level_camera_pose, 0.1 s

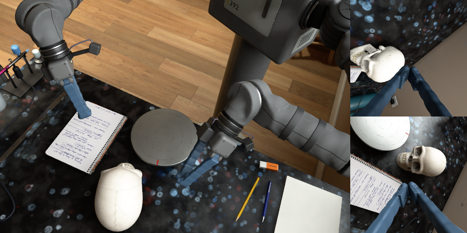R -209 663 462, 28 88 -38, 28 -46 -85, 0. L 56 687 288, -54 70 -47, 14 -47 -87, 0. Camera 1663, 4 82 57, 100 -5 0
R448666365528588462528454415000 L514672322446570453514453413000

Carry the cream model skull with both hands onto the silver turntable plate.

R441673353530580449512444418000 L509680325428553454502436423000
